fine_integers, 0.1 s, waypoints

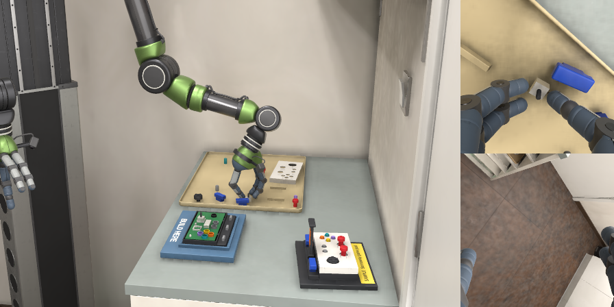R 310 -221 1003, 58 0 -82, 82 0 58, 126, tips 0 -75 146, 12 74 147, -12 74 147. L 381 429 857, -6 9 -99, -26 -96 -8, 19, tips 0 19 145, 12 -18 146, -12 -17 146. Base. Camera 1600 -653 1534, -73 61 -32, 64 77 0
31010,-22068,100317,18710,18649,5902,12610,0,-7486,14558,1151,7370,14671,-1151,7370,14671,38147,42931,85683,-30266,4038,1046,1918,0,1887,14533,1152,-1753,14640,-1151,-1729,14647,0,0,0

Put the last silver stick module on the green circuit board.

30994,-22058,100324,18708,18646,5908,12610,0,-7483,14560,1151,7360,14675,-1152,7360,14675,38132,42971,85439,-30216,4215,935,1933,0,1804,14619,1152,-1710,14634,-1151,-1763,14636,54,4,-8
